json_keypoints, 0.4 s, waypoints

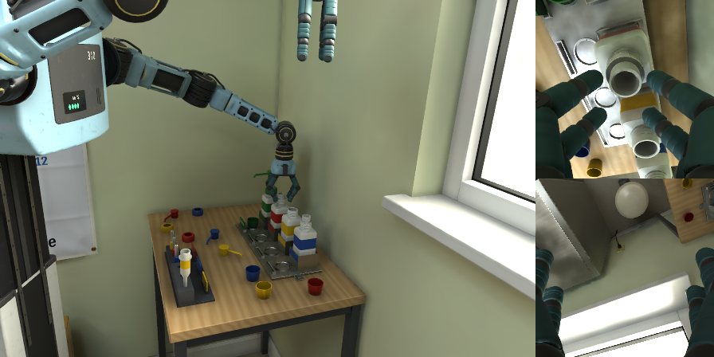R 577 -114 641, 0 0 -100, 0 100 0, 112, tips 19 -66 131, 19 66 131, -19 66 131, -19 -66 131. L 524 486 169, 0 1 -100, 99 16 0, 34, tips 19 25 131, 19 -25 131, -19 -24 131, -19 24 131. Base. Camera 553 -787 642, -6 95 -31, 100 7 4
{"right": {"points": [577.2, -113.7, 760.5, 576.9, -179.8, 640.6, 576.9, -48.1, 640.4], "thumb": [18.6, -65.8, 131.2], "index": [18.6, 65.7, 131.2], "middle": [-18.6, 65.7, 131.2], "ring": [-18.6, -65.7, 131.2]}, "left": {"points": [523.9, 485.4, 289.2, 550.5, 490.4, 169.1, 496.8, 481.9, 169.2], "thumb": [18.6, 25.3, 131.4], "index": [18.6, -25.3, 131.1], "middle": [-18.6, -24.1, 130.7], "ring": [-18.6, 24.2, 130.7]}, "base": [0.0, 0.0, 0.000]}

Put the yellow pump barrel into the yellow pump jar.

{"right": {"points": [577.4, -113.8, 760.6, 577.3, -179.7, 640.7, 577.3, -48.0, 640.5]}, "left": {"points": [499.1, 443.7, 331.4, 526.8, 447.9, 211.3, 471.0, 439.6, 211.4], "thumb": [18.6, 25.8, 131.4], "index": [18.6, -26.4, 131.0], "middle": [-18.6, -25.4, 131.6], "ring": [-18.6, 26.2, 131.7]}, "base": [-0.1, -0.1, 0.000]}
